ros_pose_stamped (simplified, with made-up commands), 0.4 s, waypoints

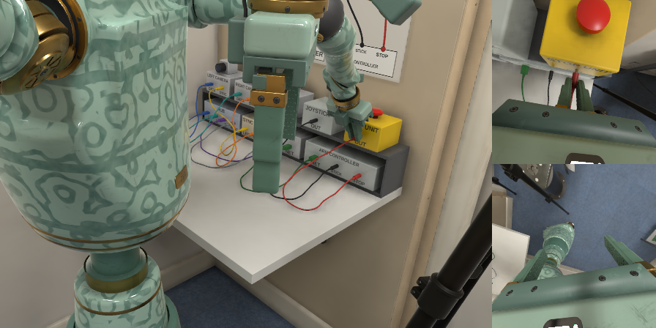R 349 -298 451, 0 0 -100, 0 -100 0, 110. L 464 505 173, 28 40 -87, 82 -58 0, 11. Base. Camera 393 -671 611, -17 89 -43, 98 21 4
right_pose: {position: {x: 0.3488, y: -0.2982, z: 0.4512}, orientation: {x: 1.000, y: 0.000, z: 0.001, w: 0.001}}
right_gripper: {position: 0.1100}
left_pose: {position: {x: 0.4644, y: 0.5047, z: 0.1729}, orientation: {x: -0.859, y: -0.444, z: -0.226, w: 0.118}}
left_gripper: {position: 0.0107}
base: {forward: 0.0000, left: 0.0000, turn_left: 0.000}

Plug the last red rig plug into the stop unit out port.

right_pose: {position: {x: 0.3490, y: -0.2979, z: 0.4514}, orientation: {x: 1.000, y: 0.000, z: 0.000, w: 0.000}}
left_pose: {position: {x: 0.4741, y: 0.5170, z: 0.1729}, orientation: {x: -0.858, y: -0.445, z: -0.228, w: 0.119}}
left_gripper: {position: 0.0000}
base: {forward: 0.0002, left: 0.0002, turn_left: 0.001}
